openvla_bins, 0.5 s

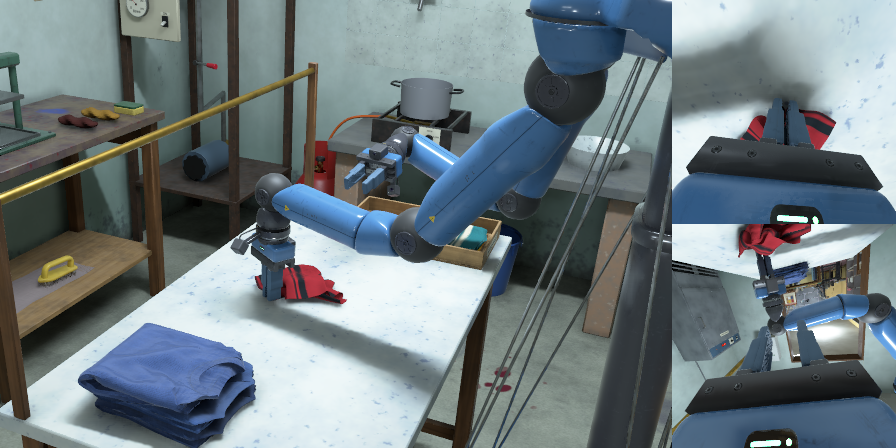R 49 -89 1661, -54 50 -68, 84 24 -48, 36. L -134 142 1552, -6 92 40, -58 -35 73, 9. Base. Camera 759, 5 -92 -39

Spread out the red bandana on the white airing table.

128 128 128 128 128 128 99 128 128 128 128 129 129 0 128 128 128
